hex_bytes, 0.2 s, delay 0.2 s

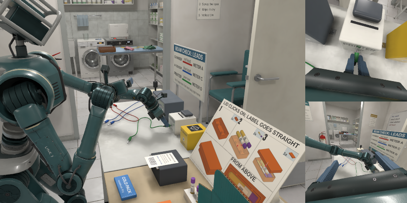R -146 273 974, 9 7 99, 95 -32 -6, 110. L 67 559 1214, 53 83 15, 29 -1 -96, 12. Base. Camera 611, 0 33 94, 100 1 0

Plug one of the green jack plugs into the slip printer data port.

800800800800800800000804803808800800800FF8800800800
